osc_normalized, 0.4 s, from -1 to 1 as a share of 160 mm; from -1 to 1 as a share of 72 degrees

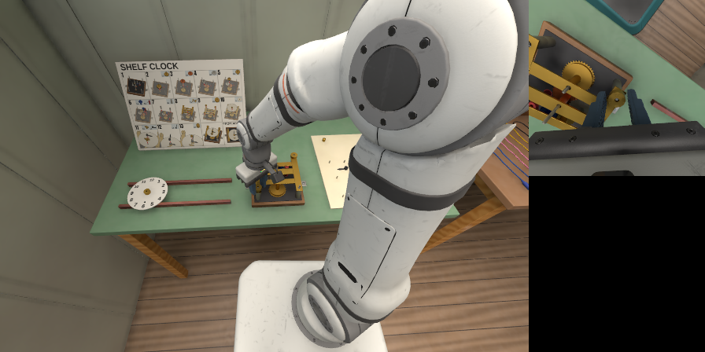R 367 172 82, 0 0 -100, -66 75 0, 30. Camera -2 150 625, 60 0 -80, 0 -100 0

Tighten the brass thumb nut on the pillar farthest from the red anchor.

[-0.004, 0.001, 0.003, 0.000, 0.000, 0.613, 0.45]
